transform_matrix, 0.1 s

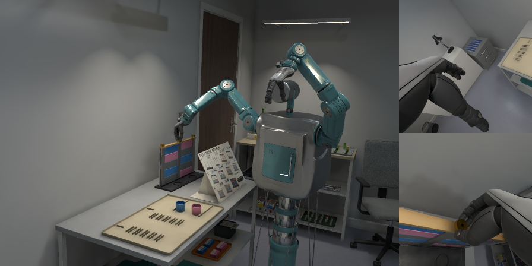R 250 -675 281, 0 0 -100, -18 -98 0, 19, tips 14 30 124, 21 65 126, 3 62 125. L 478 184 624, 0 0 -100, -100 0 0, 96, tips 15 12 123, 21 -106 124, 4 -106 125. Base. Camera 1749 1011 750, -69 -70 -18, -71 70 4
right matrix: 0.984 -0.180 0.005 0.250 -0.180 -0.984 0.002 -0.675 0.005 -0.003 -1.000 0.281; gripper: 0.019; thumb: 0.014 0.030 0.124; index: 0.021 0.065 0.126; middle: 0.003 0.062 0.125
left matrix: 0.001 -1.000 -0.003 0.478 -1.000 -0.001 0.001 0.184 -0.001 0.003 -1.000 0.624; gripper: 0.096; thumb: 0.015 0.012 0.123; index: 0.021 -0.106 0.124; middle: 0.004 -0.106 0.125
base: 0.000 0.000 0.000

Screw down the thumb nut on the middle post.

right matrix: 0.801 -0.599 0.000 0.252 -0.599 -0.801 0.001 -0.676 -0.001 -0.001 -1.000 0.281; gripper: 0.004; thumb: 0.017 0.043 0.120; index: 0.020 0.053 0.122; middle: 0.004 0.057 0.123
left matrix: 0.001 -1.000 -0.003 0.478 -1.000 -0.001 0.000 0.184 0.000 0.003 -1.000 0.624
